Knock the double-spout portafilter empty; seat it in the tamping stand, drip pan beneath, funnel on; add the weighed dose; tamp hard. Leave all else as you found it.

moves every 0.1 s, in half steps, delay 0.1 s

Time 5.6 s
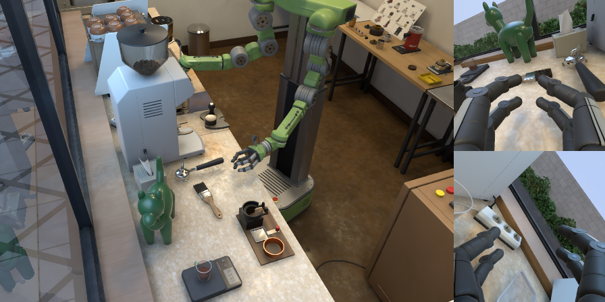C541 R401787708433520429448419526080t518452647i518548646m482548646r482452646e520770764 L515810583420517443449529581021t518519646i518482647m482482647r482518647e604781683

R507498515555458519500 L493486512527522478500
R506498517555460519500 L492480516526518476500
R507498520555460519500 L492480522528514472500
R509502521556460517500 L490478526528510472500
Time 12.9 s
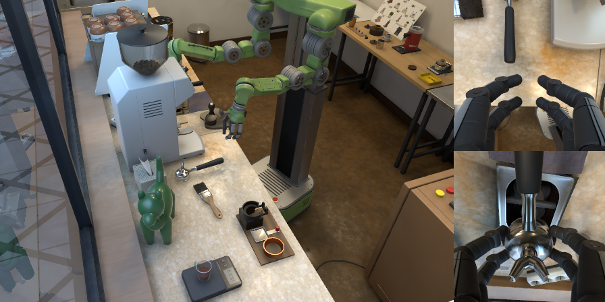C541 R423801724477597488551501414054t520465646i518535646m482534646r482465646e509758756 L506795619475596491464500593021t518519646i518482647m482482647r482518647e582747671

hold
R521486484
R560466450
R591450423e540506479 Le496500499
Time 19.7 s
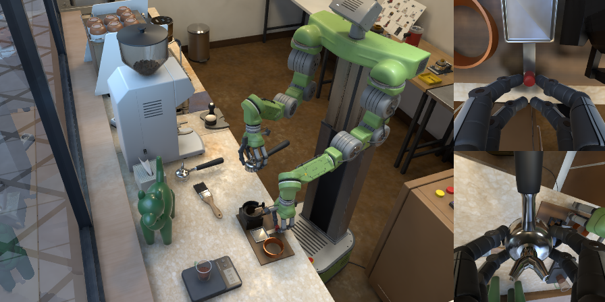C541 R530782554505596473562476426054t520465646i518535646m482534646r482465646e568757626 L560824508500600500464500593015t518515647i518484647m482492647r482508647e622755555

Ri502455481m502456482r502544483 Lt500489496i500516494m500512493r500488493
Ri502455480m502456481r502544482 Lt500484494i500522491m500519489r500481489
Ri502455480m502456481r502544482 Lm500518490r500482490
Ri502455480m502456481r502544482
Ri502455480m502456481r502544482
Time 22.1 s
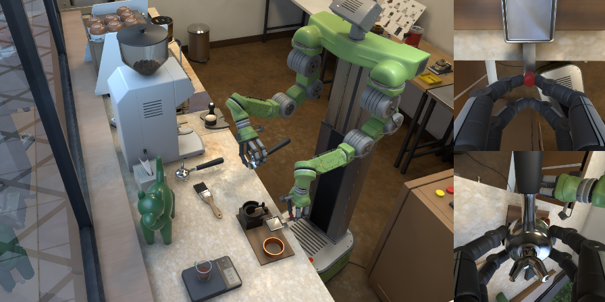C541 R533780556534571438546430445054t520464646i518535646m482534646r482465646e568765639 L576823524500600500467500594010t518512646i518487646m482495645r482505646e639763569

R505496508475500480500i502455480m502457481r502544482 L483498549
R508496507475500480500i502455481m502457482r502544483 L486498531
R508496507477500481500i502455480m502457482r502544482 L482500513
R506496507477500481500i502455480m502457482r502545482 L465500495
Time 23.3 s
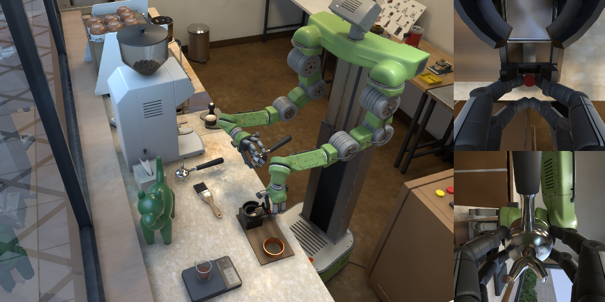C541 R536778558552507415505400495054t520464646i518534646m482533646r482464646e573776646 L554823528501600500467500594011t518513647i518486646m482494646r482506646e622762563

Ri502456481m502457482r502545482 Lt500502500i500498500m500498500r500502500
Ri502456481m502457482r502545482 Lt500502500i500498500m500498500r500502500
Ri502456481m502457482r502545482 Lt500506500i500494500m500491500r500509500
Ri502456481m502457482r502545482 Lt500504500i500495500m500490500r500510500
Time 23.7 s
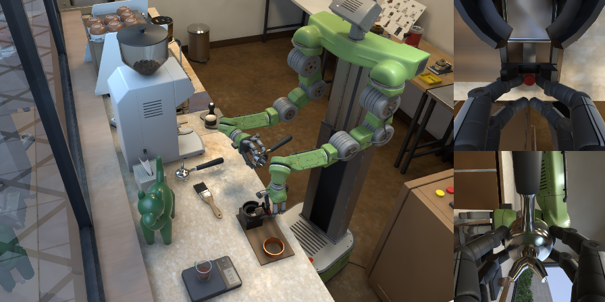C541 R536777559552500415500400500054t520464646i518534646m482533646r482464646e573776646 L554823528500600500467500594016t518515647i518484647m482492646r482508646e623762563

Ri502456481m502457482r502545482 Li500498500
Ri502456481m502457482r502545482 Lm500495501r500506501
R506496502i502456481m502457482r502545482
Ri502456481m502457482r502545482 Li500501500
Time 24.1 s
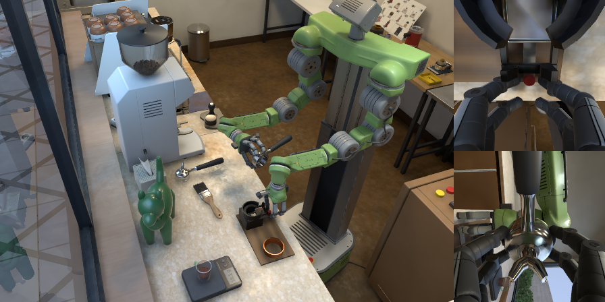C541 R536777559552500415500400500054t520464646i518534646m482533646r482464646e573776646 L554823528500600500467500594023t518519647i518480647m482483646r482517646e623762563

Ri502456481m502457482r502545482
Ri502456481m502457482r502545482
R502498501i502456481m502457482r502545482 Li500499500m500499500r500501500
Ri502456481m502457482r502545482 L506472502t500506500i500494500m500493500r500507500e500498500
Ri502456481m502457482r502545482e498500499 L509434504t500512500i500488500m500488500r500512500e502496501
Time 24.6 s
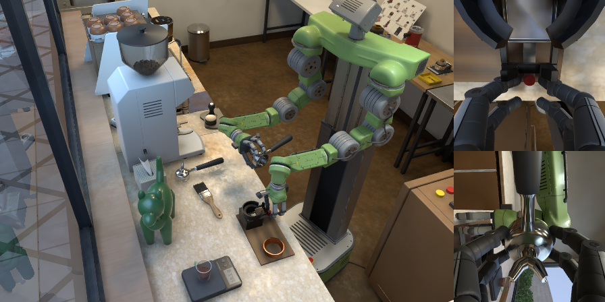C541 R537778559552500415500400500054t520464646i518534646m482533646r482464646e573776646 L554823528500600500467500594023t518519647i518480647m482481647r482519647e623762563

Ri502456481m502457482r502545482e498496499 L509416504502504505500t500516500i500484500m500483500r500516500e503496499
Ri502456481m502457482r502545482e498494499 L505418504505508510500t500518500i500482500m500481500r500518500e506496496
Ri502456481m502457482r502545482 L497438501510518523500t500515500i500484500m500484500r500516500
Ri502456481m502457482r502545482 L490460498516528536500
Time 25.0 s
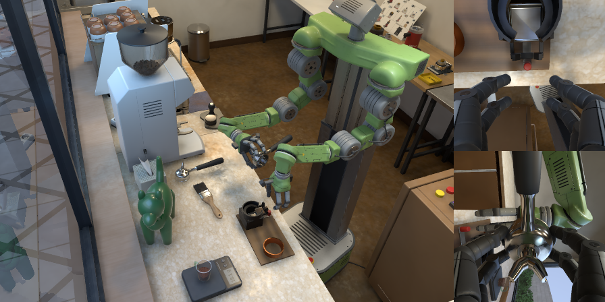C541 R537778559552500415500400500054t520464646i518534646m482533646r482464646e573776646 L554806528493600502471496596059t518538647i518463647m482463647r482537647e624761563

Rt498532489i502456481m502457482r502545482 L489472500520532544500
Ri502456481m502457482r502545482 L490472503520532548500
Ri502456481m502457482r502545482 L495470507520532548500
Ri502456481m502457482r502545482 L496468509518532548500
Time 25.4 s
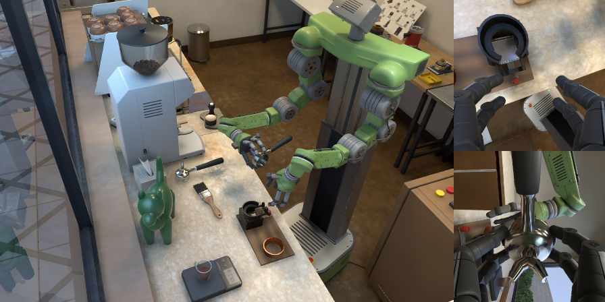C541 R537778558553500415500400500054t519464646i518534646m482533646r482464646e573776646 L551799529464591522499477597073t518545647i518456647m482456647r482544647e631764562

Ri502456481m502457482r502545482 L498468510518530549500
Ri502456481m502457482r502545482 L500470513518530549500
Ri502456481m502457482r502545482 L501472515518528549500
Ri502456481m502457482r502545482 L502472518517528551500
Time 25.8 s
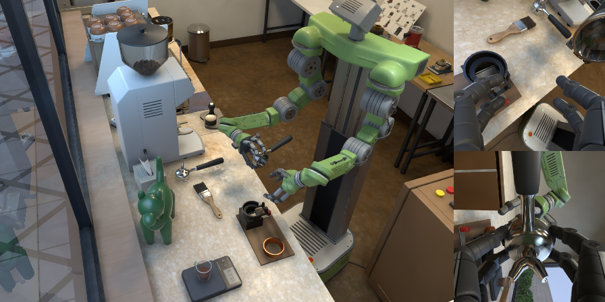C541 R537778559552500415500400500054t519464646i518534646m482533646r482464646e573776646 L549792532442569543532470590073t518545647i518456647m482456647r482545647e636767561

Ri502456481m502457482r502545482 L503472520516528553500
Ri502456481m502457482r502545482 L502472522516526553500
Ri502456481m502457482r502545482 L504472523514524552500
Ri502456481m502457482r502545482 L503472525514524552500
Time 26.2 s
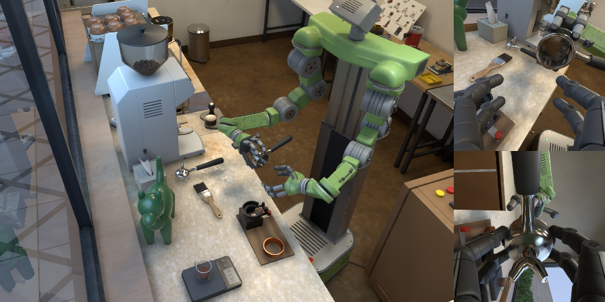C541 R537778558552500415500400500054t519464646i518534646m482533646r482464646e573776646 L549785537431537563559478578073t518545647i518455647m482456647r482545647e638771560

Ri502456481m502457482r502545482 L503472527516524555500
Ri502456481m502457482r502545482 L502474529516522555500
Ri502456481m502457482r502545482 L503482520511514538500
Ri502456481m502457482r502545482 L503490510
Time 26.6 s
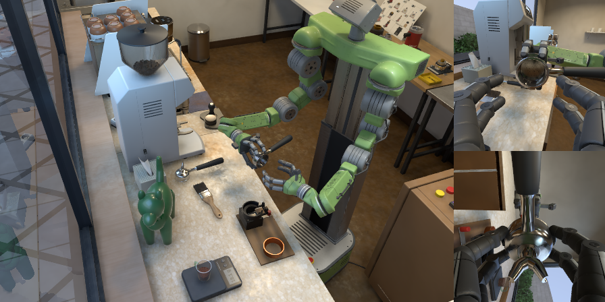C541 R537778558552500415500400500054t519464646i518534646m482533646r482464646e573776646 L550778543435501576576499565073t518545647i518455647m482456647r482545647e636775557

Ri502456481m502457482r502545482 L502496505501502503500
Ri502456481m502457482r502545482
Ri502456481m502457482r502545482
Ri502456481m502457482r502545482 L491500514499502497500
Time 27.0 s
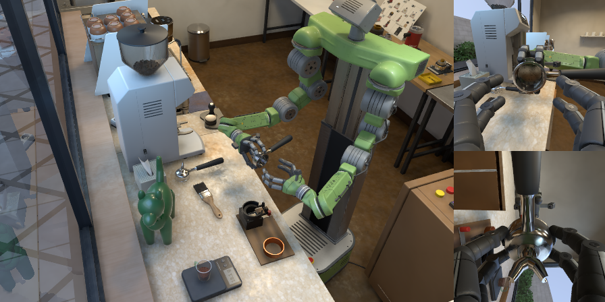C541 R537778559552500415500400500054t519464646i518534646m482533646r482464646e573776646 L550778543436499577577500564073t518545647i518455647m482456647r482545647e636775557

Ri502456481m502457482r502545482 L473500531497506497500
Ri502456481m502457482r502545482 L465500542499508497500
Ri502456481m502457483r502545482 L466502545t500499500i500501500m500501500r500499500
Ri502456481m502457483r502545482 L473500539t500495500i500505500m500505500r500496500
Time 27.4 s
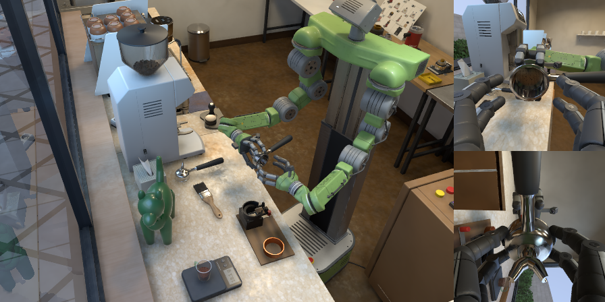C541 R537778558552500415500400500054t519464646i518534646m482533646r482464646e573776646 L544778550439501580580499561073t518545647i518456647m482456647r482545647e634775557

Ri502456481m502457483r502545482 L481498529498500499500
Ri502456481m502457482r502545482 L491498518t500495500i500505500m500505500r500496500
Ri502456481m502457482r502545482 Lt500495500i500505500m500505500r500495500
Ri502456481m502457483r502545482 L502500501t500495500i500505500m500505500r500495500
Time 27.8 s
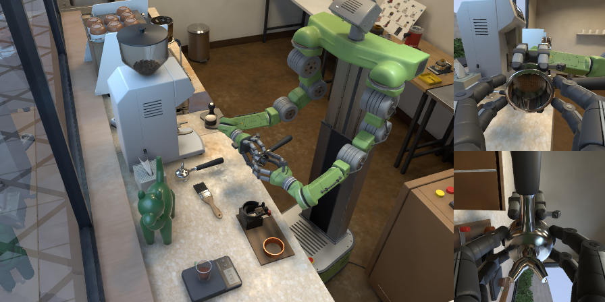C541 R537778559552500415500400500054t519464646i518534646m482533646r482464646e573776646 L540778555440502580580499560063t518540647i518460647m482460647r482541647e633775559

Ri502456481m502457483r502545482 Lt500495500i500505500m500505500r500495500
Ri502456481m502457483r502545482 Lt500500499i500500499m500505500r500495500
Ri502456482m502457483r502545482 Lt500497499i500503499m500503499r500497499
Ri502456482m502457483r502545482 Lt500484497i500522495m500521495r500479495
Ri502456481m502457482r502545481 Lt500471492i500539488m500538487r500462487
Ri502456481m502457482r502545481 Lt500465488i500547481m500546480r500454481
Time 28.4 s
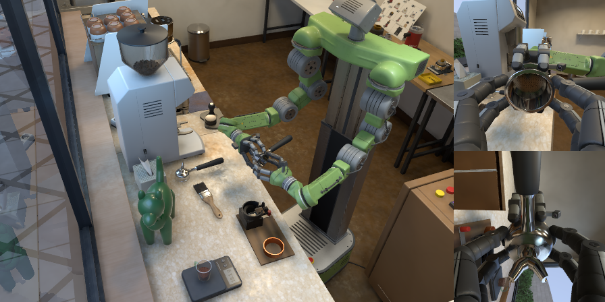C541 R537778558552500415500400500054t519464646i518534646m482533646r482464646e573776646 L540778555440502580580499560057t519537647i518464646m482466646r482535646e633775559

Ri502456481m502457483r502545482 Lm500545481
R501498503500500500500t499529491i502460484m502461485r502541485 Lm500544481r500456482
Rt499514498i501480496m501481496r501520496 Lt499467489
Rt500499500i500500501m500500501r500500501 Lr500457482
Ri500501500m500501500r500499500
Rt500499500i500502500m500502500
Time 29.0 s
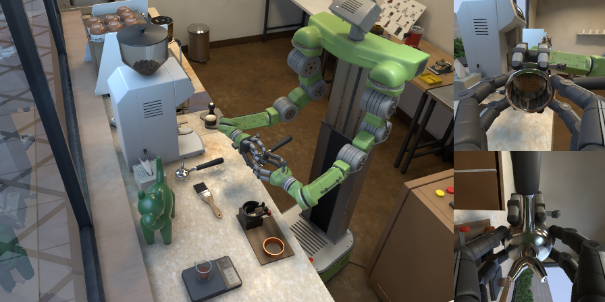C541 R537777558552500415500400500058t520462646i518535647m482534647r482462647e573776646 L540779555440502580580499560056t520536646i518464646m482467646r482534646e633775559

Rt500499500i500502500m500502500r500500499
Rt500498500i500504500m500504500r500498500
hold
Ri500502500m500502500r500499500
R490500522t499494500i500507500m500508500r500495500 L515496484
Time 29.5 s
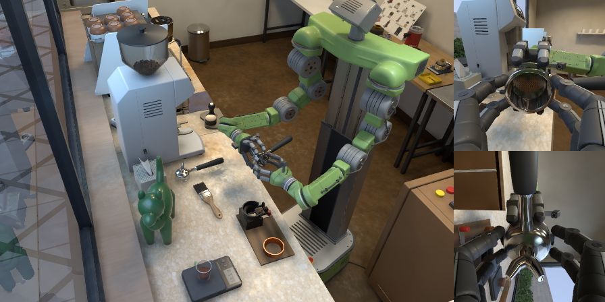C541 R537777559552500415500400500065t520459646i518539647m482538647r482459647e573776646 L540779555440502580580499560055t520536646i518464646m482466646r482534646e633775559

R473500550t499499500i500502500m500503500r500499500 L530496460499500497500
R460502560509502510500t499499500i500503500m500504500r500499500 L520498454486502492500
R456504554521504525500 L492504459468506484500
R455506539530508533500 L477506464457508477500
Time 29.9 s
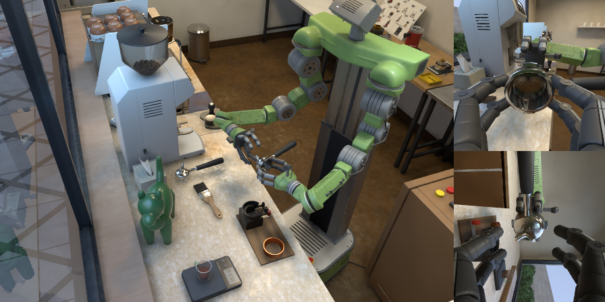C541 R530778568551507414505400495070t519456646i518542647m482542647r482457646e571775647 L543779547441511580580501560055t520536646i518464646m482466646r482534646e632774556

R457508529536510539500 L475506465455508477500
R461510524538510542500 L476506463455508477500
R464508523539510543500 L479506466455508477500
R466508521539510543500 L480502467455506477500
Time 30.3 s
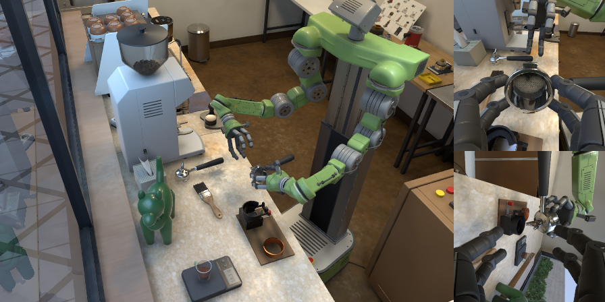C541 R520781574538542418532411469070t518456646i518543647m482543647r482457646e569772648 L537783538451548573585505553055t520536646i518464646m482466646r482534646e623766548

R465508519538510540500 L482502468455506477500
R465510519538510540500 L484500468455506477500
R464512521538510542500 L485500471455506477500
R464512521538510542500 L487498472456506475500
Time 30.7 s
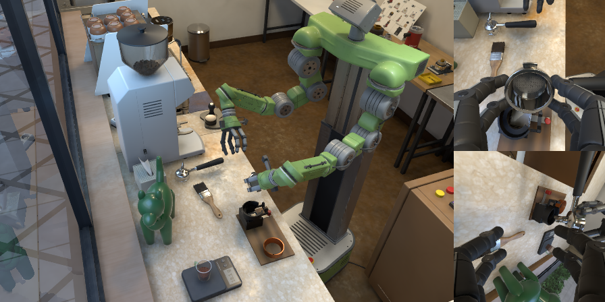C541 R511785579514573433553437443070t518456646i518543647m482543647r482457646e568770646 L533785530466577554588507546056t520536646i518464646m482467646r482534646e613758545

R465510519538510542500 L491496473456506475500
R476506512527508530500 L493496474456508475500
R493502506512504513500 L496496477458508476500i501546482m501544482r501457483e460466515
R501498503 L498492478458506476500i501546482m501544482r501457483e464462521
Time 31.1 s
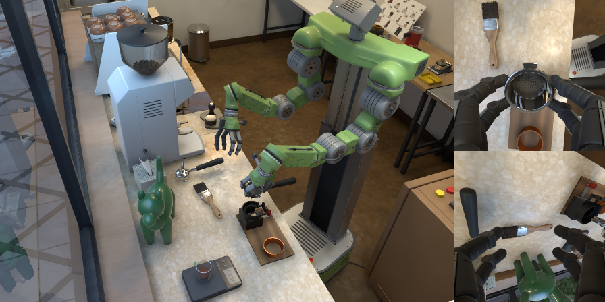C541 R503787582490587451561466428070t518456646i518543647m482543647r482457646e569772644 L531786523485595526592504539056t520536646i518464646m482467646r482534646e604751546

Re494504498 L498492478456506475500i501546482m501544482r501457483e466468523
L499494485468506482500i501546482m501544481r501457482e472482517
Li501546482m501544481r501457482e487494506
L504496500496500499500i501546482m501544481r501457482
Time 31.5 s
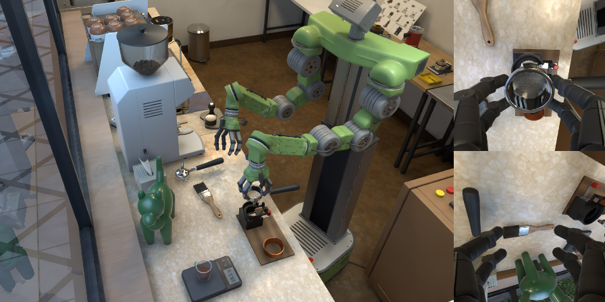C541 R503787583490587452561467428070t518456646i518543647m482543647r482457646e569772644 L530786518501600501594499535056t520536646i518464646m482467646r482534646e597745551

Li502546482m502544482r502457483
Li502546482m502544482r502457483
Li502546482m502544481r502457482
Li502546482m502544481r502457482
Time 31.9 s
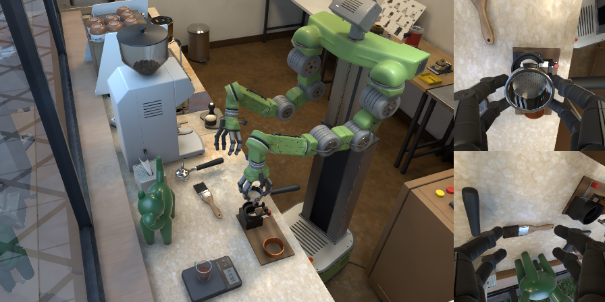C541 R503787582490587452561467428070t518456646i518543647m482543647r482457646e569772644 L530786518500600500594500535056t520536646i518464646m482467646r482534646e597745551

Li502546482m502544481r502457482
L504492501i502546482m502543482r502457483
Li502546482m502543482r502457483
R504498501 Li502546482m502544481r502457482
Li502546482m502544481r502457482
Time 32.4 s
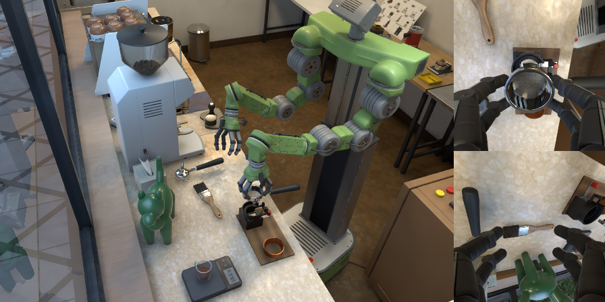C541 R503787583490587452561467428070t518456646i518543647m482543647r482457646e569772644 L530786518500600500594500535056t520536646i518464646m482467646r482534646e597745551

Lt498467489i502546482m502544481r502457482
L502502501i502546482m502544482r502457483
L502522501502502501500i502546482m502544482r502457483e497504497
L501540498503504499500i502546482m502544481r502457482e501510498
L503552499i502546481m502544481r502457482
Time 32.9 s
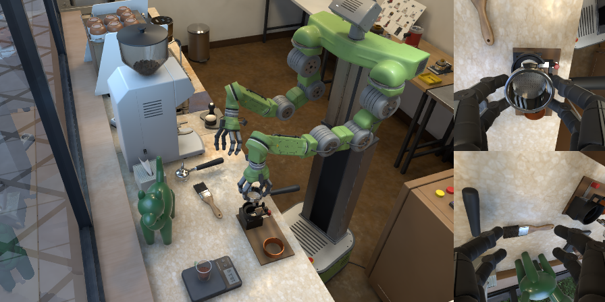C541 R503787583490587451561467428070t518456646i518543647m482543647r482457646e569772644 L530788518500600500594500535056t519536646i518464646m482467646r482534646e597746551

L503554499i502546481m502544481r502457482
L504552501i502546482m502544481r502457482
L504546501i502546482m502544481r502457482
L503532503i502546482m502544481r502457482
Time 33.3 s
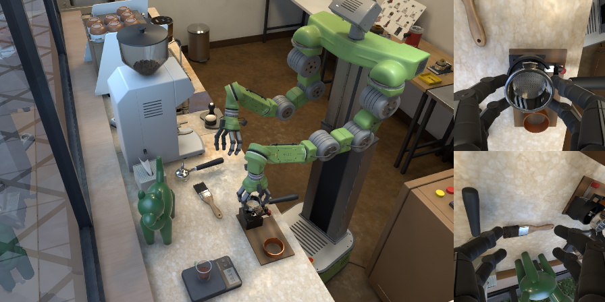C541 R503787582490587452561467428070t518456646i518543647m482543647r482457646e569772644 L530801518501600501594499534056t519536646i518464646m482467646r482534646e598752551

L504516501t499478494i502532491m502530490r502470491
L504504501t500495499i500508499m500508499r500493499
Lt500501500i500499500m500499500r500501500
Lt500501500i500499500m500499500r500501500
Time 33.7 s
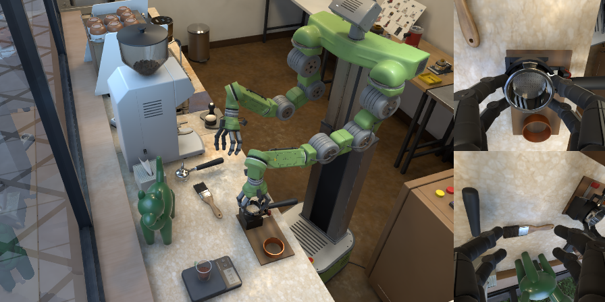C541 R503787583490587451561467428070t518456646i518543647m482543647r482457646e569772644 L530806518501600501594499534057t519536646i518464646m482466646r482534646e599756551

Lt500501500i500498500m500499500r500501500
Lt500502500i500499500m500499500r500501500
Lt500502500i500498500m500498500r500502500
Lt500502500
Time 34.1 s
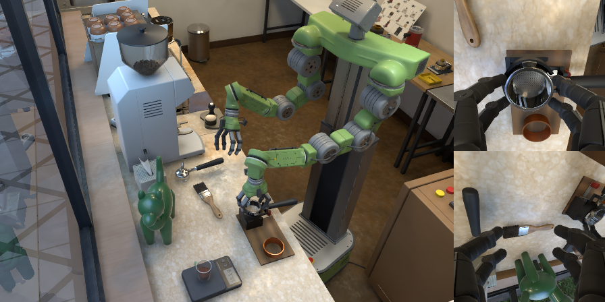C541 R503787583490587451561467428070t518456646i518543647m482543647r482457646e569772644 L530806518501600501594499534062t519539646i518461646m482463647r482537647e598755551

Lt499500500i500499500
Li500501500m500498500r500502500
Li500501500
Lm500498500
Lr500501500
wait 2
L503500499
hold
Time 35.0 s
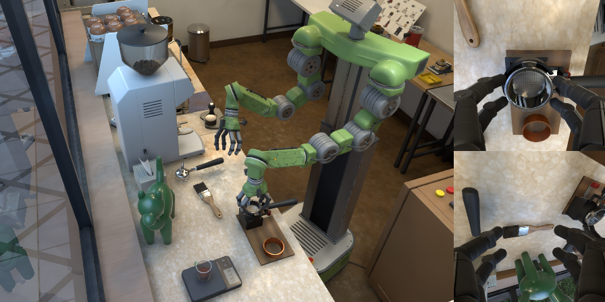C541 R503787583490587451561467428070t518456646i518543647m482543647r482457646e569772644 L530806518501600501594499534064t518540646i518460646m482460646r482539646e598755551

L502500501
hold
hold
L502472501t500501500i500499500m500499500r500501500
L505448498t500507500i500493500m500493500r500507500
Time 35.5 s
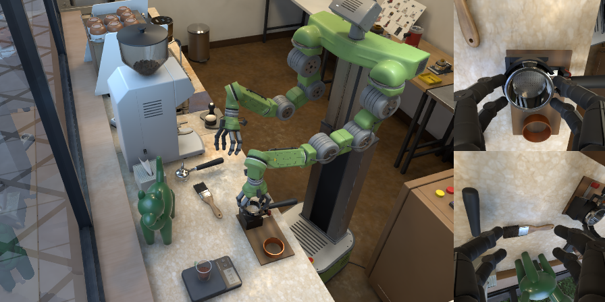C541 R503787583490587451561467428070t518456646i518543647m482543647r482457646e569772644 L530806518501600501594499534064t518540646i518460646m482460646r482539646e598755551

L514446480t500512500i500488500m500488500r500513500
L526460459t500512500i500488500m500488500r500512500
L539478438t500507500
L547498421
